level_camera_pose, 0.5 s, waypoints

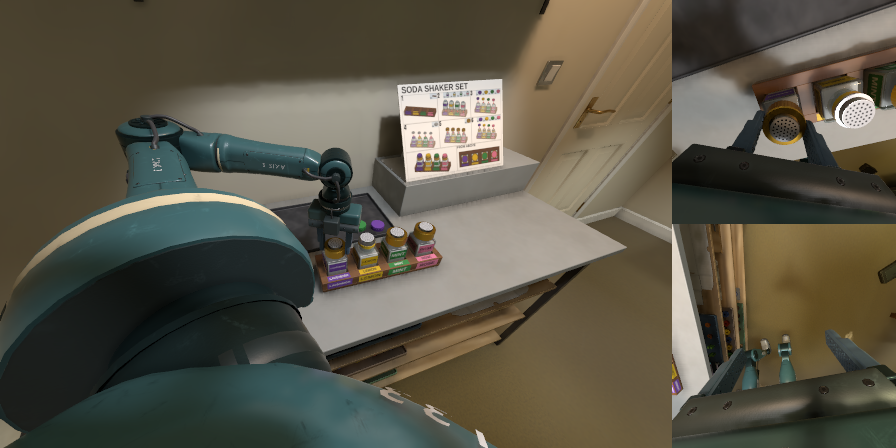R 522 230 27, 0 100 0, 59 0 -81, 110. L -2 399 390, -1 100 -1, 98 1 -21, 53. Base. Head 54 40. Camera 510, 0 64 77, 100 0 0
R631558257500600500559500419110 L499600347499600499598501479053 B500500500 E500500

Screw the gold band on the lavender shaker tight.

L499600348498600500545501411040 E499500
